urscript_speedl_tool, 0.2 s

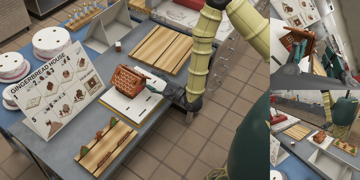R 74 944 876, -78 0 63, 45 -70 56, 60. Camera 1082, -1 76 65, 100 1 0

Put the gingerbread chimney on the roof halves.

speedl(in_tool([-0.023, 0.131, -0.015, 0.13, -0.04, 0.13]), a=5)
rq_move(99)
